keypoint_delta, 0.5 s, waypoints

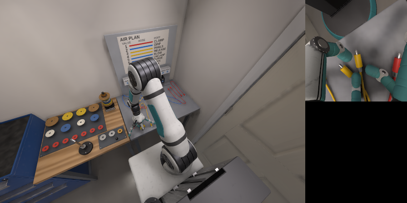R -93 807 387, 19 92 -35, -43 40 81, 34, tips 0 -24 133, 112 -36 129, 15 20 132, -15 21 132, -111 -36 131. Base. Camera 820, 0 77 64, 100 0 0

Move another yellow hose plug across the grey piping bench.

R500478501502497495498501502t500501500i501500500m500500500r499500501l498499499 B500500500
